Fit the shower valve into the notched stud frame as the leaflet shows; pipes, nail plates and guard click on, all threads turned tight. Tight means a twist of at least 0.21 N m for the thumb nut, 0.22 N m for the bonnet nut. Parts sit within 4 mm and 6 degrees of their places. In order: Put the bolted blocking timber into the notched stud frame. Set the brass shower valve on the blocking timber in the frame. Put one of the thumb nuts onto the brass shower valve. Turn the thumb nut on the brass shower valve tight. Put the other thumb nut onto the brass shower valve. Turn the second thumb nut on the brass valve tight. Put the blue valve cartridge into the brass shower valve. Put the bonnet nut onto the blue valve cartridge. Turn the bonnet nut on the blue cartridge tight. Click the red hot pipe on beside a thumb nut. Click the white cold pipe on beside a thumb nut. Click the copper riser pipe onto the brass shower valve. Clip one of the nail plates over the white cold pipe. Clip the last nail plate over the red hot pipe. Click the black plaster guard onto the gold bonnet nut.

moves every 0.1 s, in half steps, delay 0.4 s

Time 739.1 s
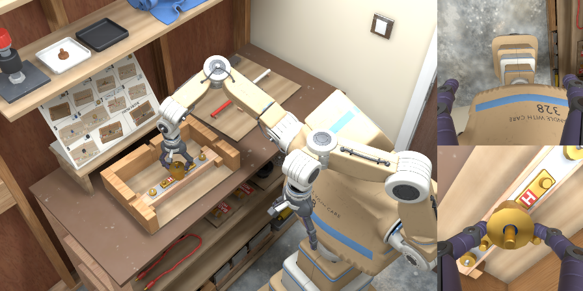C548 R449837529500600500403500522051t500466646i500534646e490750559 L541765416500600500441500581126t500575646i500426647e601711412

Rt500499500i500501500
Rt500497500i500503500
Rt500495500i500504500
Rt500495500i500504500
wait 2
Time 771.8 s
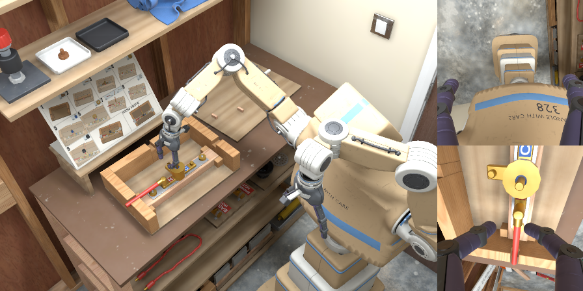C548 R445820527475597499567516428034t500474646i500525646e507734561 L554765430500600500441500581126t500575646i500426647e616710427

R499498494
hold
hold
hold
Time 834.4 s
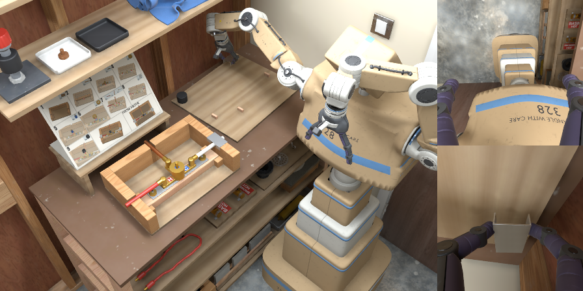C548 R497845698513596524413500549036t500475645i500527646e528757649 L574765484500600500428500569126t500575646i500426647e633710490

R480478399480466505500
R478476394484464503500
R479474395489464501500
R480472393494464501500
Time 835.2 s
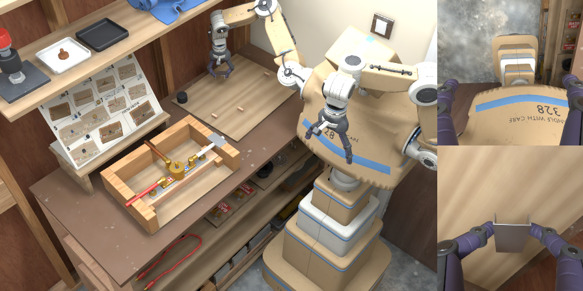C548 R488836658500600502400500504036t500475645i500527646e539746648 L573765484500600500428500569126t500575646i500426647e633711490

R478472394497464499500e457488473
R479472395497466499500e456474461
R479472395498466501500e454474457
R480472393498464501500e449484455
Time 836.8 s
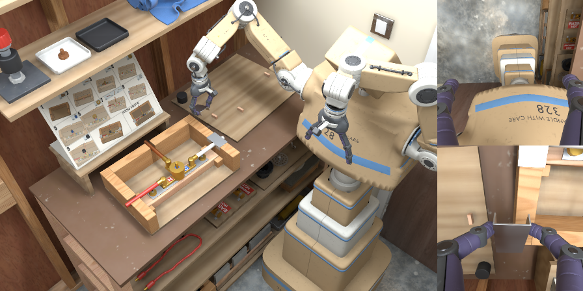C548 R472820589500600500428500431036t500475645i500527646e514734622 L573765484500600500428500569126t500575646i500426647e633710490

hold
R503496503
hold
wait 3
B504501500
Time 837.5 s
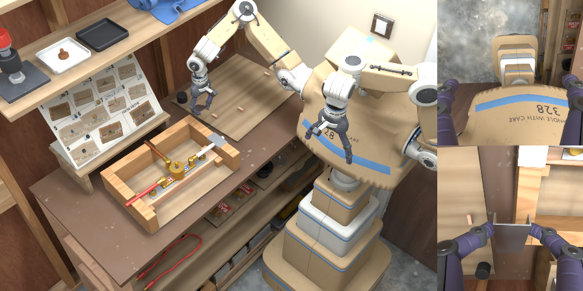C548 R472820589500600500428500431036t500475645i500527646e514734623 L573765484500600500428500569126t500575646i500426647e633710490

B509503500
Rt500532486i500451472 B514504500
B519505500
B524506500
B528507500
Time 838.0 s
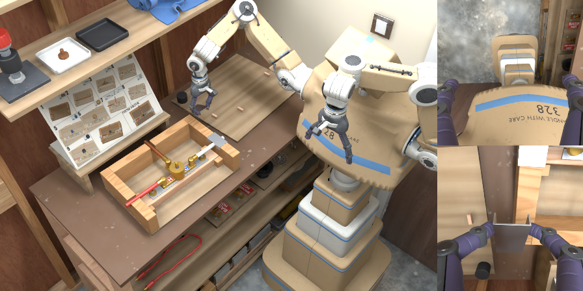C548 R471820588500600500428500431036t500475645i500527646e513734621 L573765483500600500428500569126t500575646i500426647e632710488

B533509500
B537510500
R503496497 B539510500
B543512500
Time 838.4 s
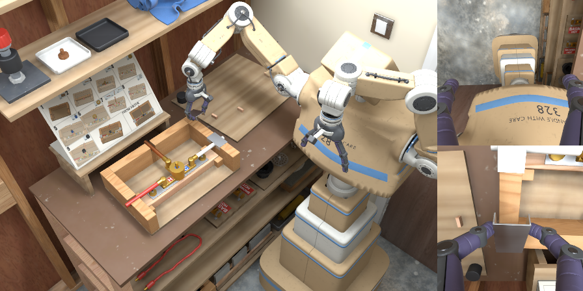C548 R466820579500600500428500431036t500475645i500527646e508734612 L568765474500600500428500569126t500575646i500426647e627711480

B546513500
B547512500
B550513500
B551514500
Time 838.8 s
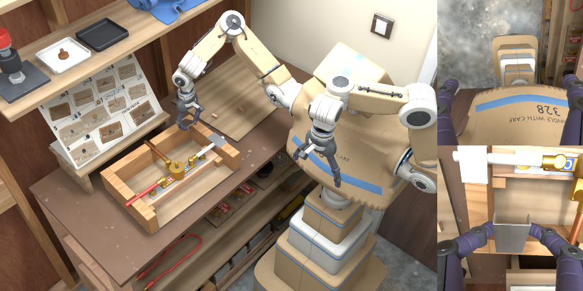C548 R458820564500600500428500431036t500475645i500527646e499734597 L559765459500600500428500569126t500575646i500426647e619710464

B551514500
B552514500
B552514500
B552514500
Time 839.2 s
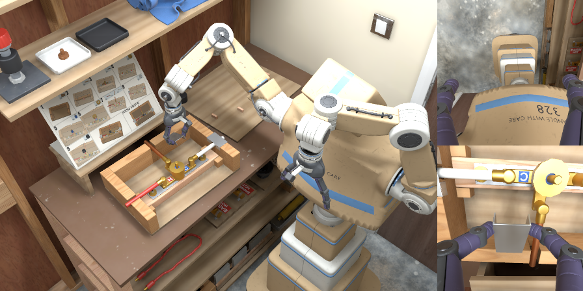C548 R447820545500600500428500431036t500475645i500527646e489734578 L549765440500600500428500569126t500575646i500426647e609710446

B549513500
B548512500
B546512500
B544512500
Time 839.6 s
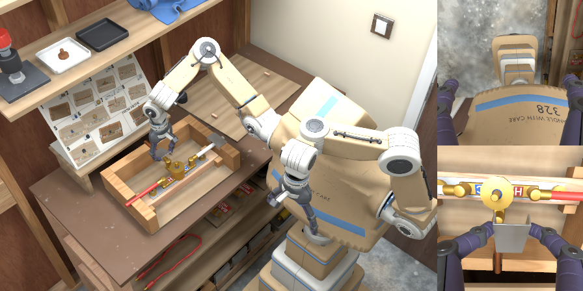C548 R436820525500600500428500431036t500475645i500527646e478734558 L538765420500600500428500569126t500575646i500426647e598710426

B541511500
B537510500
B533509500
B529508500
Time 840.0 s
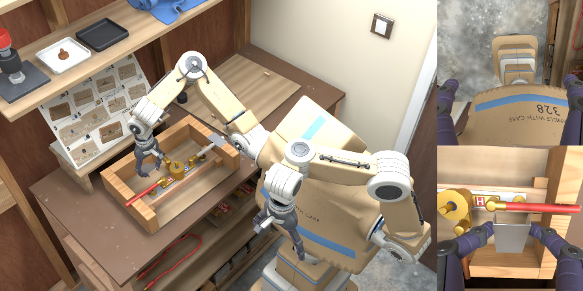C548 R427820507500600500428500431036t500475645i500527646e468734541 L528765402500600500428500569126t500575646i500426647e588710408

B525506500
B520505500
B516504500
B511503500
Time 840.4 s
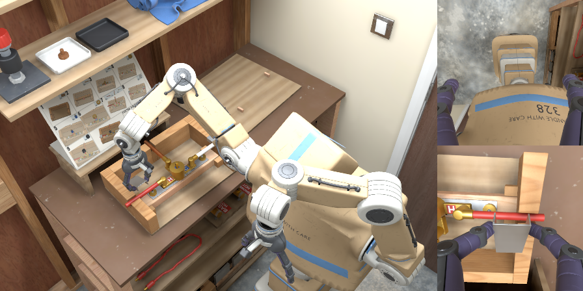C548 R420820494500600500428500431036t500475645i500527646e461734528 L521765389500600500428500569126t500575646i500426647e581710395

hold
hold
hold
hold
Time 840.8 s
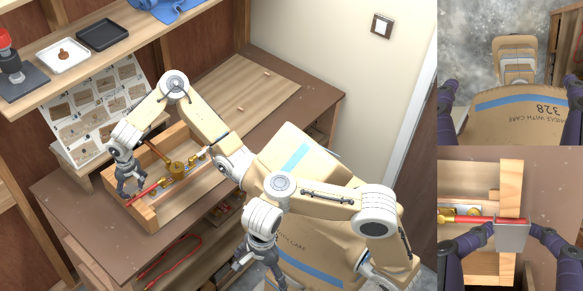C548 R416820488500600500428500431036t500475645i500527646e458734521 L517765383500600500428500569126t500575646i500426647e577710389

hold
R504514498510500508500
R505528502520500519500 L504498500
R506522504522500525500
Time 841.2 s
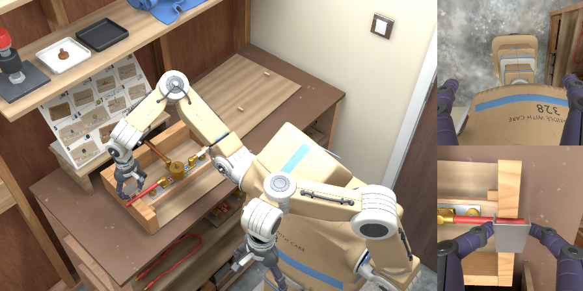C548 R416820488500600500428500431036t500475645i500527646e458734521 L518765383500600500428500569126t500575646i500426647e577710389

R506506504522500523500
R506506504523500522500
R507512501523500522500
R504524500519500518500
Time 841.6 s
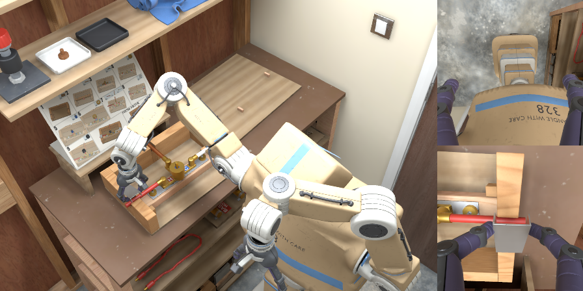C548 R416824488489599511428500431036t500475645i500527646e456734519 L517765383500600500428500569126t500575646i500426647e577710389

R504532500512500512500
R504524500506500508500
hold
hold
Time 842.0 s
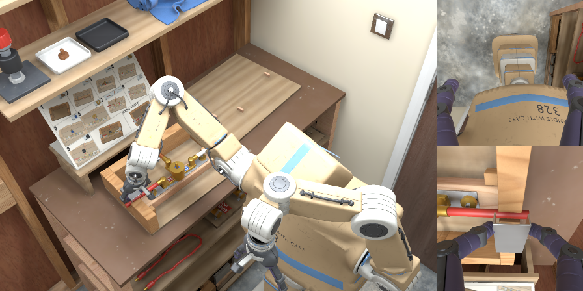C548 R416828489475593527428500431036t500475645i500527646e453731510 L518765383500600500428500569126t500575646i500426647e577710389

Rt500531487i500451471
hold
hold
R502496499
